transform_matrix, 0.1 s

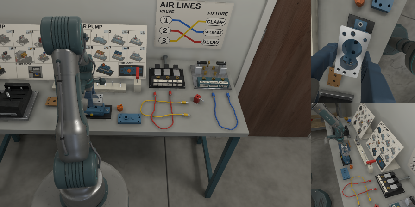R 452 177 948, 0 0 -100, -96 -29 0, 59. Camera -329 -312 1928, 66 14 -73, 27 -96 6
matrix: 0.291 -0.957 -0.001 0.452 -0.957 -0.291 -0.004 0.177 0.004 0.003 -1.000 0.948; gripper: 0.059

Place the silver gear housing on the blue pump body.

matrix: 0.291 -0.957 0.000 0.453 -0.957 -0.291 -0.004 0.177 0.004 0.001 -1.000 0.946; gripper: 0.049
